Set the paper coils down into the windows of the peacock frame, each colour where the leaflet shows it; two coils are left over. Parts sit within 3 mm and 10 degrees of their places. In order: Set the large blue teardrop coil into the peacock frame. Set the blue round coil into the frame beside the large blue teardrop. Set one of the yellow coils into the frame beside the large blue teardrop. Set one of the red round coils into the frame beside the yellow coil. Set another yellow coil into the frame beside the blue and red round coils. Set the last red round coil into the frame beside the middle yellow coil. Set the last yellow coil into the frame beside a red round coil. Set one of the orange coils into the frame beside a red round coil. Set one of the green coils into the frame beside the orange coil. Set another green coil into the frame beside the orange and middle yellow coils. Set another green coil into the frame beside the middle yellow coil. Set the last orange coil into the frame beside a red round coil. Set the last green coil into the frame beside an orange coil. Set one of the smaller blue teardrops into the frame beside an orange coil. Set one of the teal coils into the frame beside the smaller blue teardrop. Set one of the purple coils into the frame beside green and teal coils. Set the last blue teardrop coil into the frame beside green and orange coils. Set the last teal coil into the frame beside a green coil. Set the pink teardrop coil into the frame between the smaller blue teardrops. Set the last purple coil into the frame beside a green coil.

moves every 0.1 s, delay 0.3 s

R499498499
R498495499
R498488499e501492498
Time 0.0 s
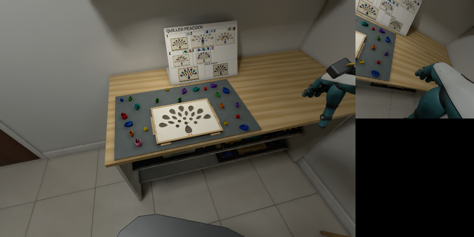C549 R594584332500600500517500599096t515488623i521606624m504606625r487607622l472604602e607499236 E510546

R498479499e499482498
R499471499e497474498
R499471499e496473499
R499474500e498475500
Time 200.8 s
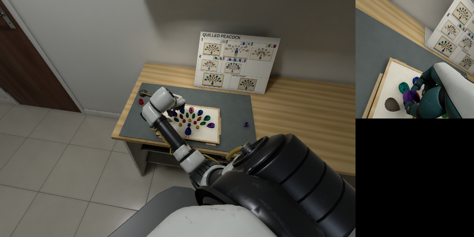C552 R492658379500600501541499591012t515527624i515564626m507544569r490541561l478540555e521630288 E460552

R500506498
hold
hold
hold
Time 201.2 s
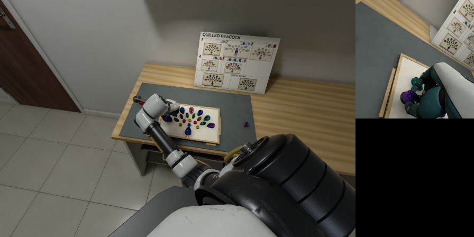C552 R489664377500600500541500591012t515527624i515564626m507544569r490541561l478540555e520630286 E460552

R500500500500501500500
R500501501500503500500
R500502501500504500500
R500502500
R500502499
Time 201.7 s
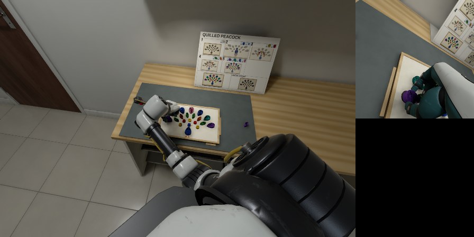C552 R489665378500600500543500591012t515527624i515564626m507544569r490541561l478540555e519630287 E460552

R499503499
R500503499
hold
hold
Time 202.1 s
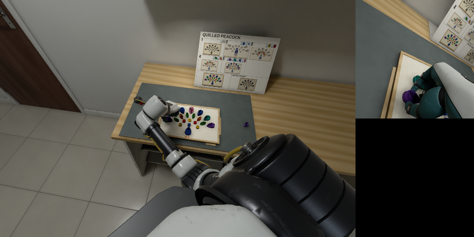C552 R489666378500600500545500590012t515527624i515564626m507544569r490541561l478540555e519630287 E460552

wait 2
Ri500497499r500500499
Rt500502500i500499500r500500499
Rt500499500i500501500r500500501
Rt500497500i500503500r500500501
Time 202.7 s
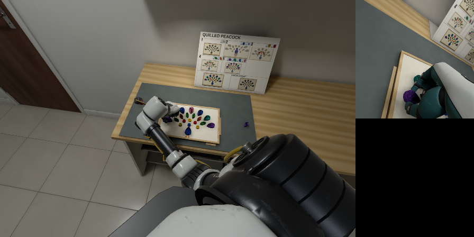C552 R489667378500600500545500590012t515527624i515564626m507544569r490541561l478540555e519630287 E460552

Rt500496500i500505500
hold
Rt500497500
Ri499503500
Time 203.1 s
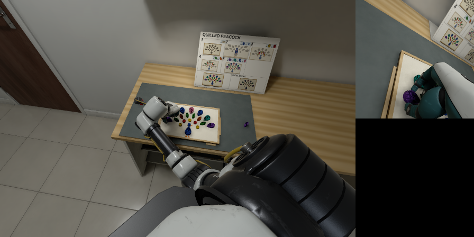C552 R489667378500600500545500590015t515524624i516566625m507544569r490541562l478540555e519630287 E460552

R499498499t500498500
R499493499t500499500i499503500
R498483499500501500500i500502501
R494456499500504500500t500502500i500502500m500500502r500500501l500500501
R487432497500507500500i501500500r500500502l500500502
